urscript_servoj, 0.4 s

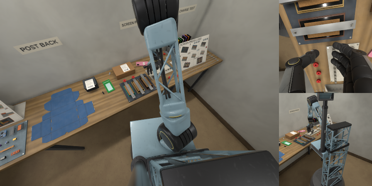R joints -24 33 -32 116 24 37 -34, 643 -31 95, 1 -4 -100, 98 19 0, 40, tips 0 -33 175, 30 31 178, 0 31 178, -30 31 178. Torso joints 488. Base. Camera 8 194 805, 52 -7 -85, -14 -99 0
servoj([-0.4247, 0.5775, -0.5670, 2.0208, 0.4257, 0.6529, -0.5960])
rq_move(188)
set_thumb([0.000, -0.033, 0.175])
set_index([0.030, 0.031, 0.178])
set_middle([0.000, 0.031, 0.178])
set_ring([-0.030, 0.031, 0.178])
set_torso([0.488])
set_base([0.000, 0.000, 0.0000])

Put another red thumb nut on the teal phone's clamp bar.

servoj([-0.2147, 0.5641, -0.5285, 2.0327, 0.4318, 0.6434, -0.7793])
rq_move(186)
set_base([0.000, 0.000, -0.0003])
